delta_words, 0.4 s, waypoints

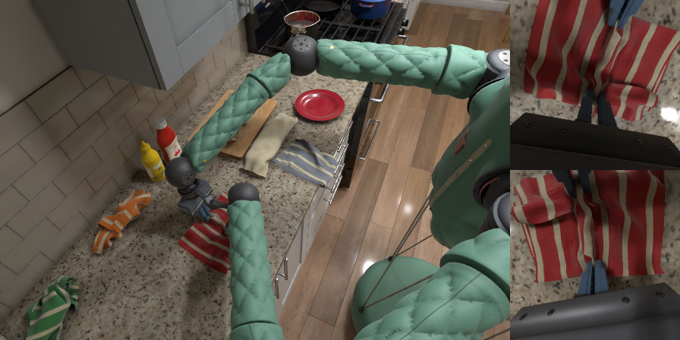R -234 905 574, 17 98 -9, -47 0 -88, 3. L -123 904 511, -17 98 9, 46 0 89, 11. Base. Camera 1366, -6 76 64, 100 8 0

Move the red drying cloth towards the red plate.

R right 23 up 154 away 13 tipaway 0 close 1 L right 23 up 154 away 12 cw 1 close 3 B500500500
